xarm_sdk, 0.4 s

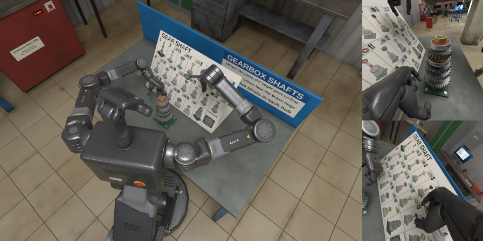R 457 -247 1054, -1 1 -100, 98 18 -1, 21, tips 15 21 124, 15 72 125, 6 43 74, -10 40 66, -21 39 59. L 463 20 876, -51 0 -86, 1 100 0, 39, tips 16 -10 115, 15 -84 116, 6 -44 74, -10 -40 66, -22 -39 60. Base. Camera -265 -270 1924, 50 10 -86, 18 -98 -1
right.set_servo_cartesian([456.6, -247.4, 1054.4, -179.6, -0.7, 100.2])
right.set_gripper_position(190)
right.move_thumb(15.1, 21.3, 124.4)
right.move_index(15.1, 72.0, 125.2)
right.move_middle(6.3, 43.3, 73.8)
right.move_ring(-10.2, 40.4, 66.0)
right.move_little(-21.2, 38.9, 59.3)
left.set_servo_cartesian([462.7, 20.0, 875.9, -179.7, -30.7, 179.3])
left.set_gripper_position(347)
left.move_thumb(15.5, -9.5, 115.3)
left.move_index(15.2, -83.9, 115.9)
left.move_middle(6.5, -43.6, 74.1)
left.move_ring(-10.1, -40.2, 65.9)
left.move_little(-21.6, -39.0, 59.8)
base.move(0.0, 0.0, 0.0)

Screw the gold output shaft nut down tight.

right.set_servo_cartesian([460.8, -259.9, 1055.8, -179.7, -0.5, 100.1])
right.set_gripper_position(188)
right.move_thumb(15.1, 20.8, 124.4)
right.move_index(15.1, 71.6, 125.2)
right.move_middle(6.3, 43.3, 73.6)
right.move_little(-21.6, 38.8, 59.5)
left.set_servo_cartesian([462.7, 20.4, 876.0, -179.8, -30.6, 179.3])
left.set_gripper_position(348)
left.move_thumb(15.5, -9.4, 115.3)
left.move_index(15.2, -83.9, 115.8)
left.move_middle(5.7, -43.1, 73.8)
left.move_ring(-10.1, -40.2, 65.8)
left.move_little(-21.4, -39.0, 59.8)
